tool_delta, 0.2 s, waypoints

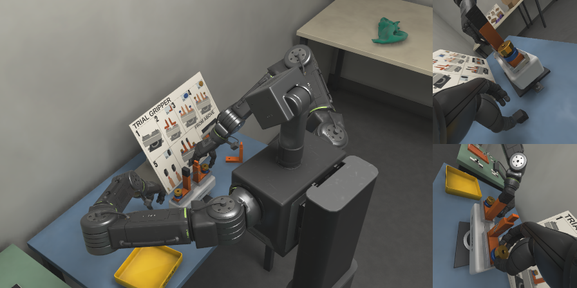R -46 1132 1207, 1 100 0, -98 0 -21, 22, tips 13 23 104, 21 58 105, 5 57 104, -8 34 48, -18 34 44. L -217 1209 1098, 0 100 1, -58 1 -81, 28, tips 12 -19 104, 20 -60 105, 6 -59 105, -8 -34 55, -18 -33 49. Base. Camera 2035, 0 65 76, 100 1 0

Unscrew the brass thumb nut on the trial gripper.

R499500501500499553504t500499500i500503500m500502500r500500500l501500500 L500500500500500500499t500500500i500500500m500500500r500500500l500500499 B500500500
